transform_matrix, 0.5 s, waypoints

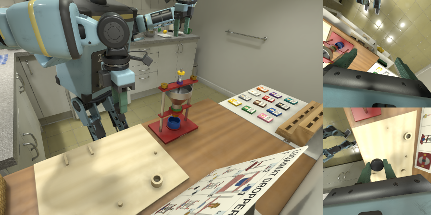R 436 -330 210, 0 0 -100, 91 -42 0, 34. L 390 190 349, 0 0 -100, 0 100 0, 110. Base. Camera 730 -638 488, -37 74 -56, 87 49 6
right matrix: 0.416 0.909 0.001 0.436 0.909 -0.416 0.000 -0.330 0.000 0.001 -1.000 0.210; gripper: 0.034
left matrix: -1.000 -0.002 0.001 0.390 -0.002 1.000 0.000 0.190 -0.001 0.000 -1.000 0.349; gripper: 0.110
base: 0.000 0.000 0.000

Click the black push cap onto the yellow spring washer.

right matrix: 0.416 0.909 0.001 0.497 0.909 -0.416 0.002 -0.183 0.002 0.001 -1.000 0.305; gripper: 0.023
left matrix: -1.000 -0.002 0.001 0.389 -0.002 1.000 -0.001 0.190 -0.001 -0.001 -1.000 0.349
